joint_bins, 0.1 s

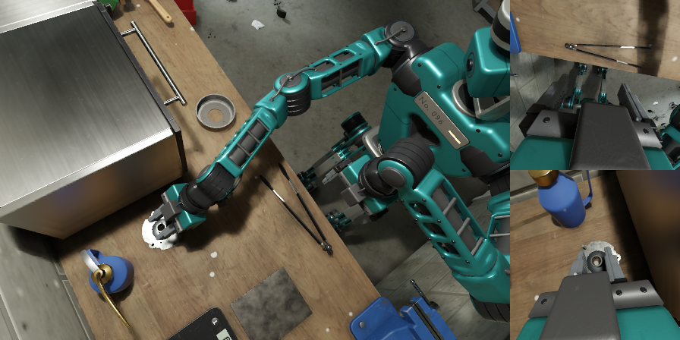R joints 79 7 -64 35 -139 57 -145, 768 -156 49, 68 -5 -73, -9 -100 -1, 35. L joints 105 17 -76 92 -75 107 -101, 409 25 197, 0 0 -100, 0 -100 0, 94. Torso joints 146. Camera 732 3 776, -31 -21 -93, -83 54 15

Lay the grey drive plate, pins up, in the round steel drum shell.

127 128 128 127 128 127 128 96 128 128 128 128 128 128 128 255 128
